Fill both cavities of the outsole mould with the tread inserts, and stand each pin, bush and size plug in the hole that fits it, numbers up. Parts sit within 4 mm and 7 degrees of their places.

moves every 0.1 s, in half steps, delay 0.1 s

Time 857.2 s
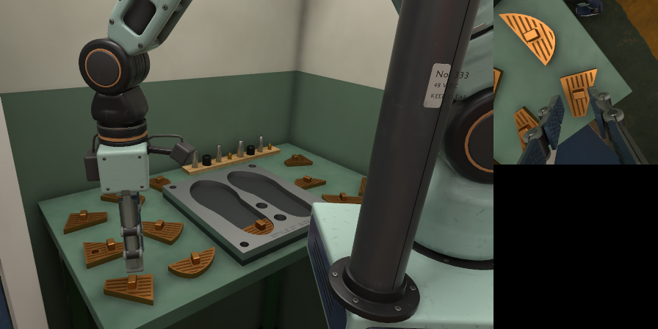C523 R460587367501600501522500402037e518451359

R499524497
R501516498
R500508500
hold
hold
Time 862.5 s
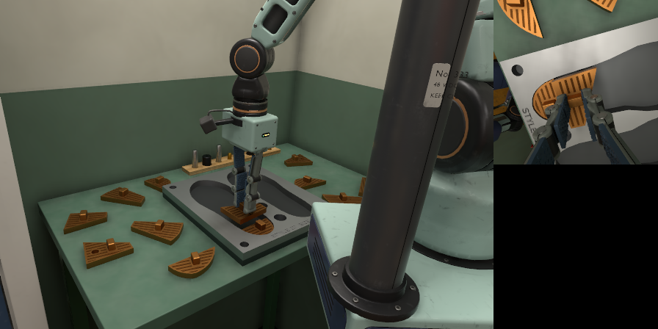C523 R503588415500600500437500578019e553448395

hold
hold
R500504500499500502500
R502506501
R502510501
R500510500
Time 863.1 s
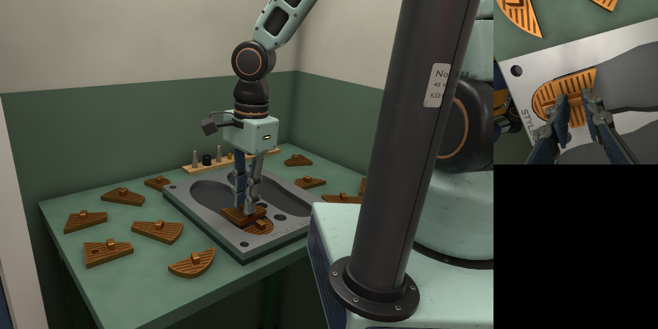C523 R503589415499600500437500578019e553448396

R500510500
R500510500
R500510500
R500512500
R500510500
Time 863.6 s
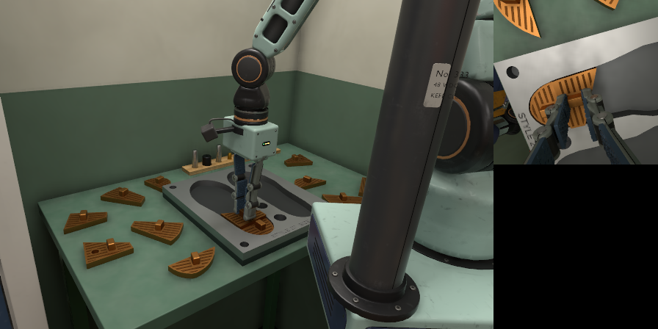C523 R503592415499600500437500578019e551449398

R500508500
R501504498
R501502498
R500500500
hold
hold
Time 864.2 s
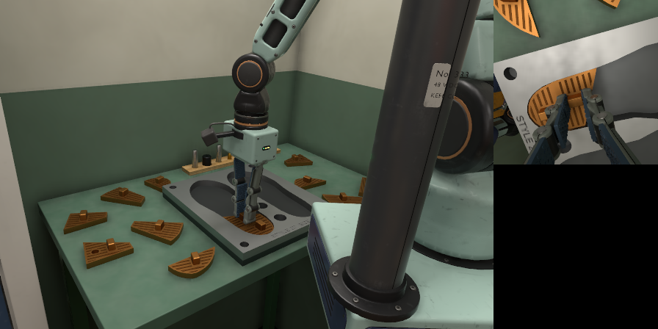C523 R503594415499600500437500578019e550450399

R500500500502500501510
R500500500502500501508
R500500500500500500500
hold
R500496500
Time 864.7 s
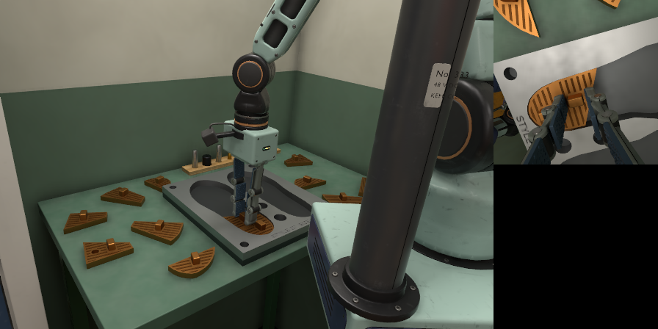C523 R503594415499600500437499578028e550450399

R500484500
R496470499500498500500
R485462495500490500500
R465466485500476500500
R433482474500456500500
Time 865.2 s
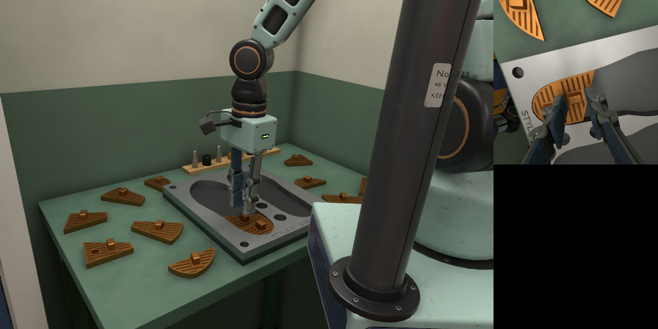C523 R501587414499600500433499574028e552448396

R407496464500440500500
R390502456501430498500
R381500453501422498500
R379500452500422500500
R379500452499422502500
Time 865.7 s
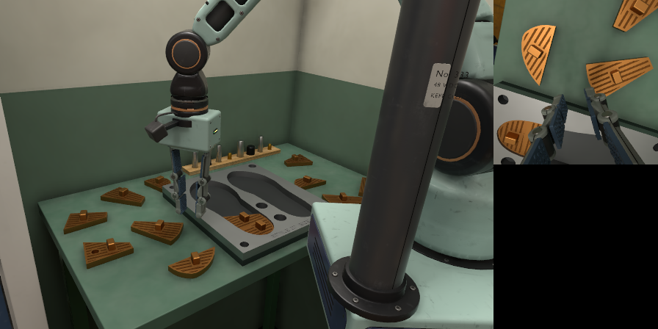C523 R473585403500600500402500521028e540455401

R384500451499424502500
R391500454499428502500
R405502461501438503500
R431508473501454503500
R462518486501474503500
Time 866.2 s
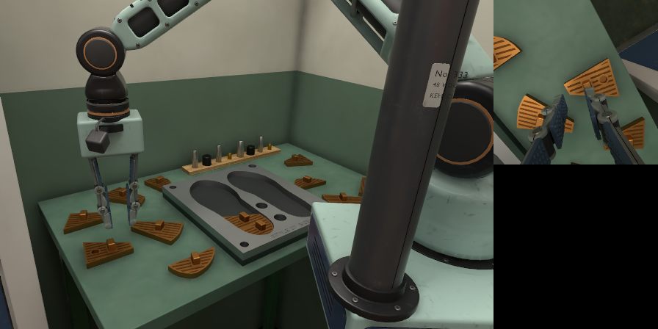C523 R445586391500600500409500458028e521470406

R487526495
R498524499
R500516500500500500500
hold
hold
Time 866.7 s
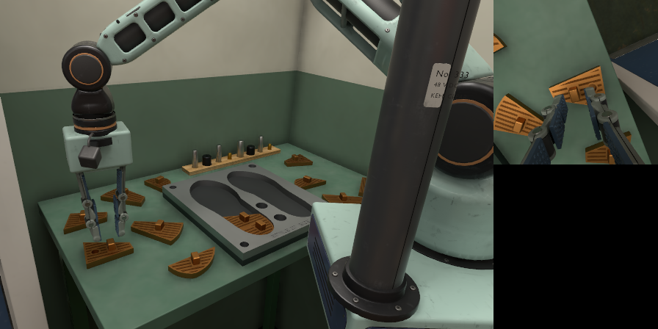C523 R442591390500600500413500451028e516476406

hold
R500508500499500502500
R499516502497500501500
R501522503
R502524501
R500520500
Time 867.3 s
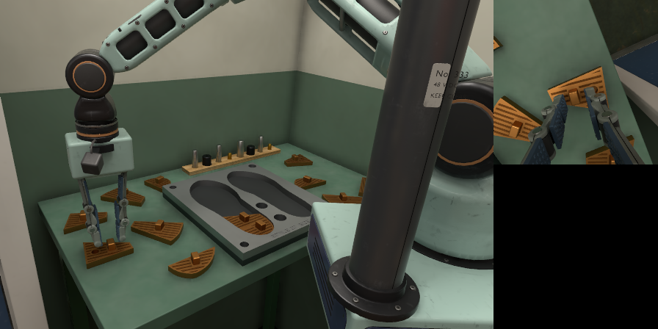C523 R442594390500600499413499451028e515477407

R500514500500500500472
R500508500
hold
hold
hold
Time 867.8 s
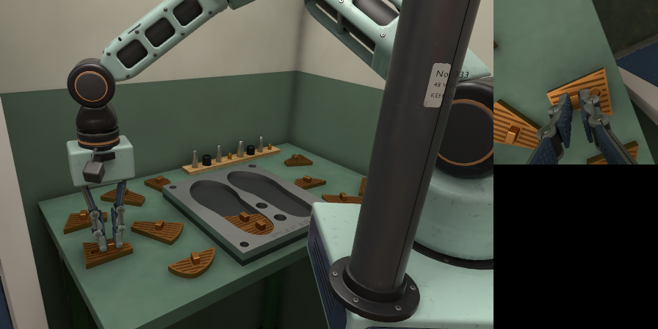C523 R442597390500600499413499451013e514479407

hold
hold
R500488500500502500500
R502472501500506500500
R512444507500518500500
R524428515500536500500e543452494
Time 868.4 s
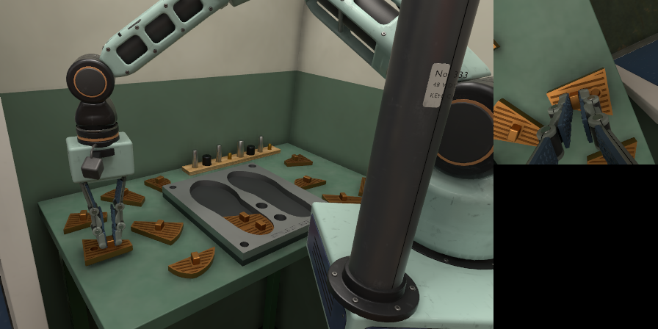C523 R442595390500600499412499453012e515477407

R538442524500558500500
R547468528499574497500
R554486532499584497500
R556496533501586498500
R556500533500586500500
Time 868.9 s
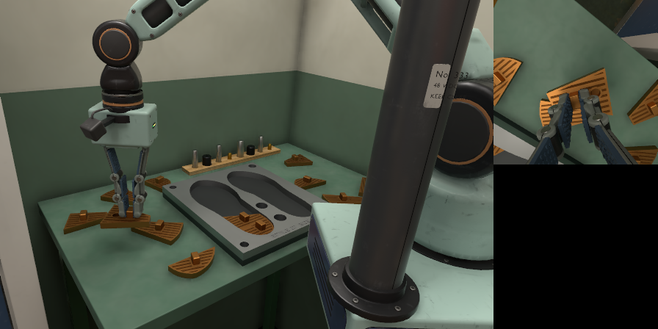C523 R453583397500600499400500508012e526464403

R555500535500588500500
R556498533501586498500
R554498532501586498500
R556498533501588498500
R557500536501588498500
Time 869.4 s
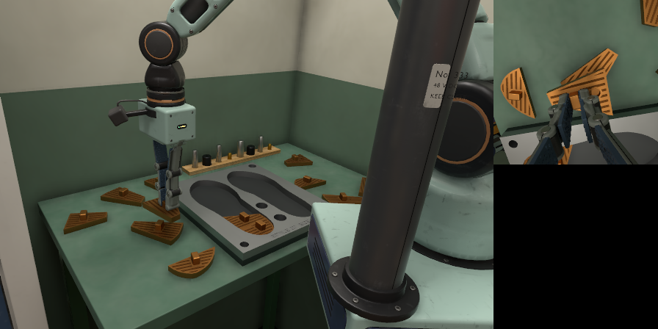C523 R468583406499600500437500578012e534455397

R556500533501586498500
R554500532500586500500
R554498532500586500500
R556498533500586500500
R554500532501584498500
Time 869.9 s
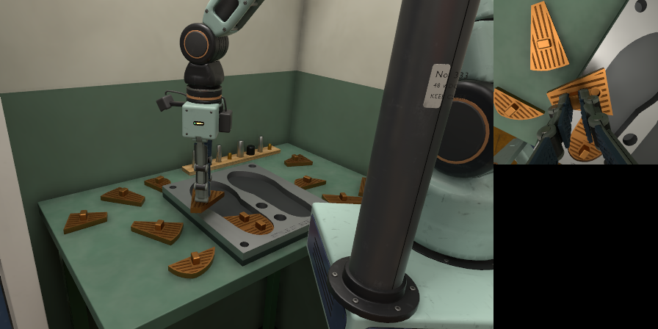C523 R483583415499600500516500599012e540450392

R552500532501582498500
R544500526501570498500
R533504520502552501500
R519516511500530500500
R509524503501512498500
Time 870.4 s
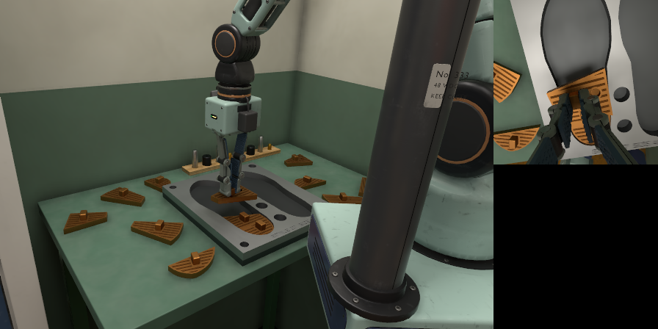C523 R496583423499600500574500567012e543447389

R502524501
R500516500
R500508500
hold
hold
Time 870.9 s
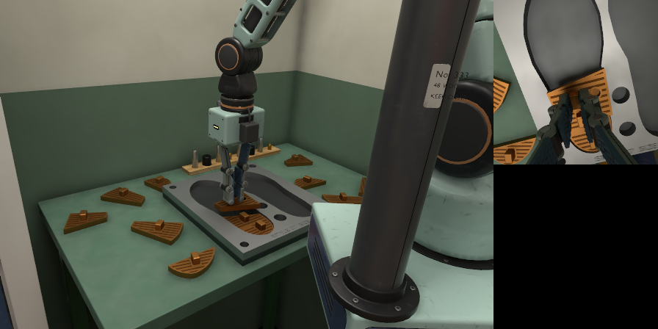C523 R497588423500600501578500563012e541449391

R500498500499500502500
R499502497
R499506497500500500500
R499510497
R498510499
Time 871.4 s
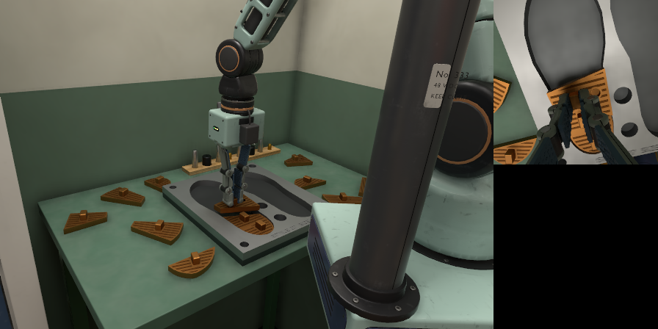C523 R496589423499600501578500563012e541449392

R500510500
R500510500
R500512500
R500512500
R500510500
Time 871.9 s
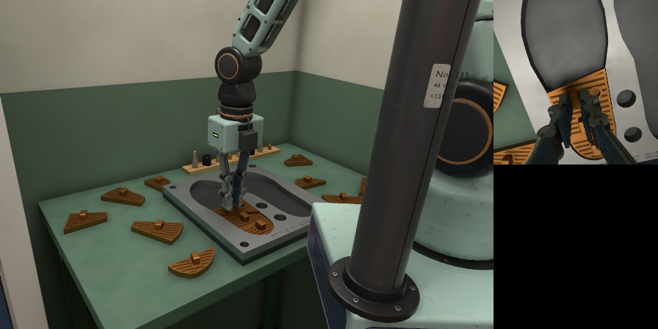C523 R496592423500600500578500563012e539451393

R500508500
hold
hold
R500502500500500500510
R500502500500500500507
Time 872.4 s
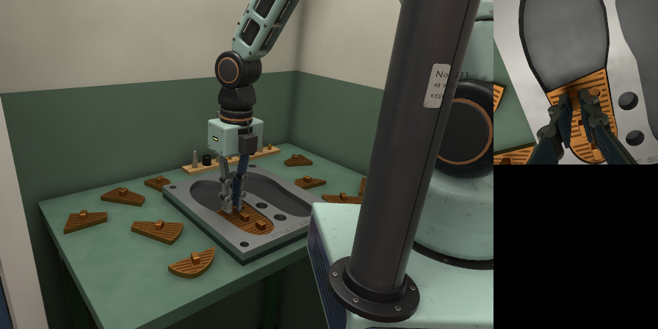C523 R496594423499600501578500563012e538452394

hold
hold
R501498498
R500492500
R500482500
R494474504500494500500
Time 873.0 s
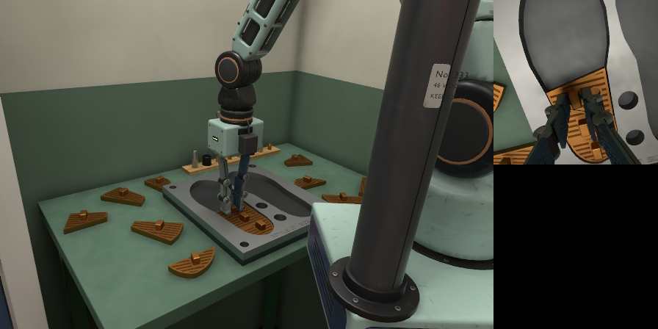C523 R496593423499600501578500563020e538451394

R488472510500484500508
R470482525500464500500
R449494541498442499500
R434500553498424499500
R428500557500416500500
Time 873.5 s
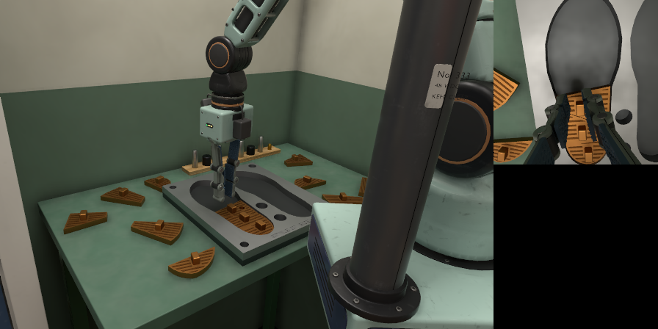C523 R490588428499600500558500581020e539453397

R426500558502414501500
R423500559502412501500
R425500560499412502500
R423500559499410502500
R425502560501412503500
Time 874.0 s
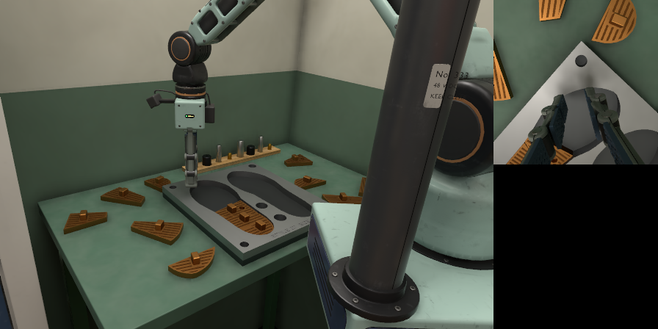C523 R470588444500600499481501598028e534467412

R424500557503412503500
R432500552503420503500
R443500545502434501500
R462506529502456501500
R480512514501476503500
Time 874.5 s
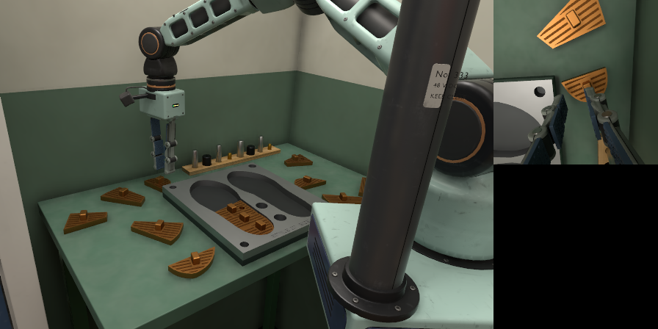C523 R451588458500600499419500559028e525487421

R492514504
R497512501
R500508500502500501500
hold
hold
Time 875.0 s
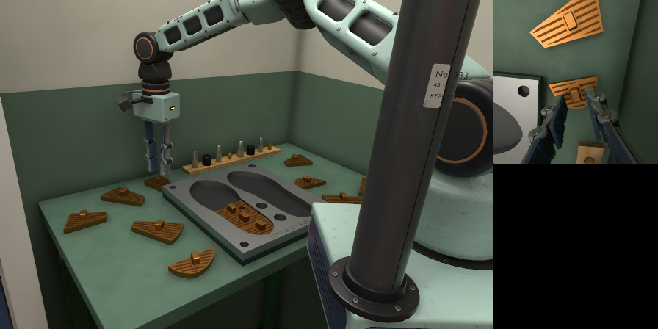C523 R449591460499600500413499550028e523491422

R499506502
R501514503
R502522501
R502524501
R500520500
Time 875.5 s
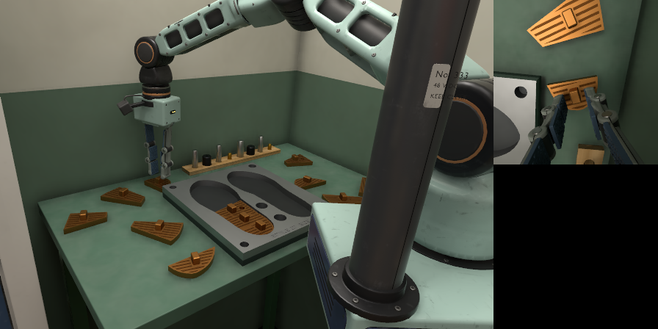C523 R449594460499600500413499550028e523492423

R498512499
hold
R500502500
R500500500500500500472
R500502500
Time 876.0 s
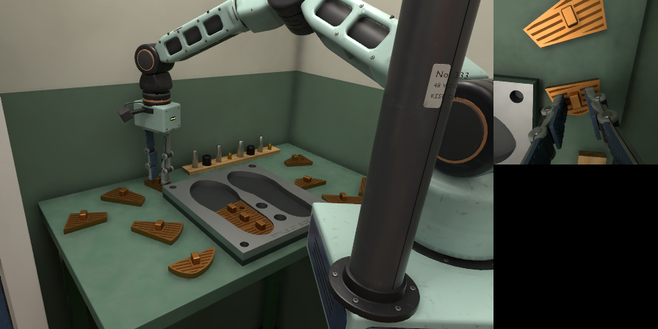C523 R449597460499600500413499550028e522494423

hold
hold
hold
hold
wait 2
R500486500
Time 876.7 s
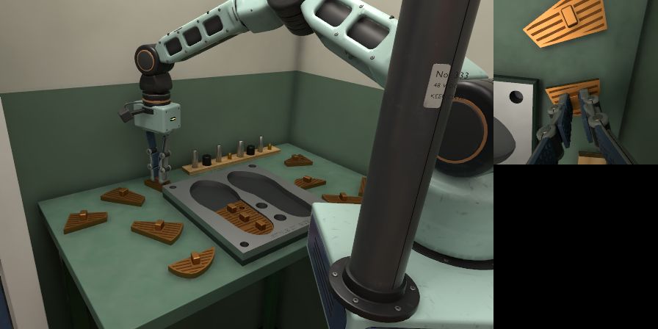C523 R449597460499600500413499550012e522494423

R500468500
R502440501
R504426499500502500500
R520442492498514499500
R540472483498528499500
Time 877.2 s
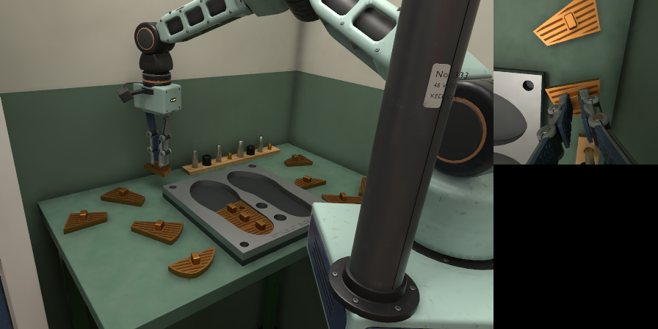C523 R449584460499600501414499552012e524488421

R577492470500550500500
R607496458500568500500
R627498448498580499500e577408464
R632498446496586499500
R634500447496588499500
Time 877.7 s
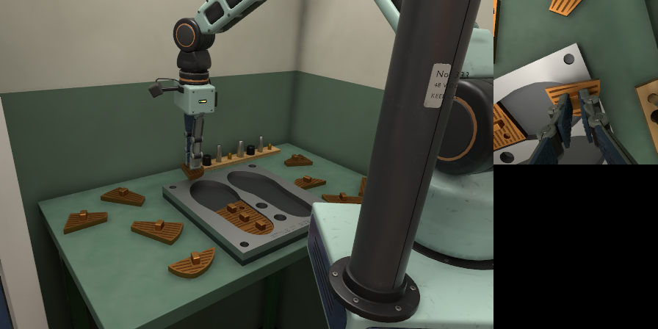C523 R475582450498600501456498590012e539467415

R634500447497588497500
R632500446497586497500
R634500447496588499500
R632500446498588499500
R627500448499584497500
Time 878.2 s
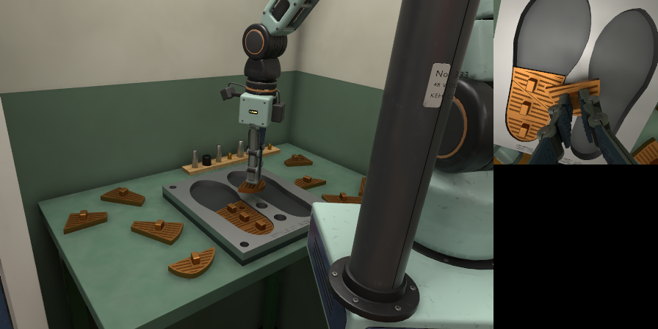C523 R511582436498600501537500593012e554449398

R606500455499570497500
R584504467497556497500
R550516480496532499500
R522526493498514499500
R505524498
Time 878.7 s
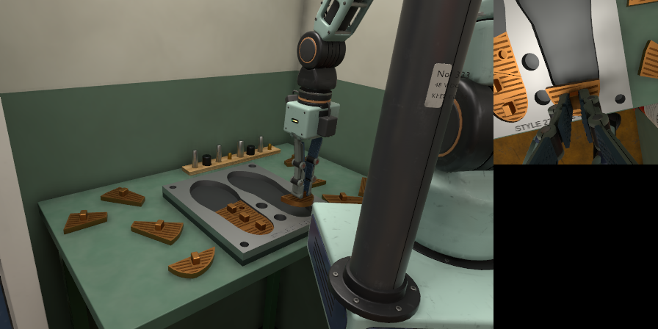C523 R534585427499600500578501563012e562442385

R500516500
R500508500
hold
hold
hold
R499502502
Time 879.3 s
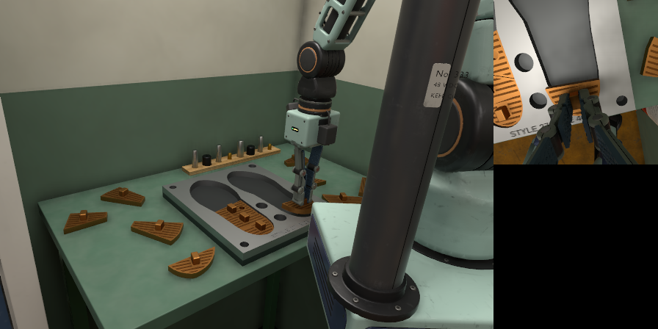C523 R534588427499600500578500563012e560443389

R499506502501500498500
R499508502
R499508502
R502510501
R500512500
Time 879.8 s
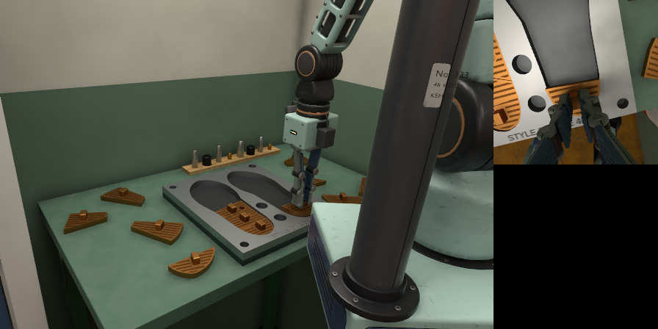C523 R534590427500600500578500563012e559444390

R501512498
R500510500
R500510500
R500508500
R501506498
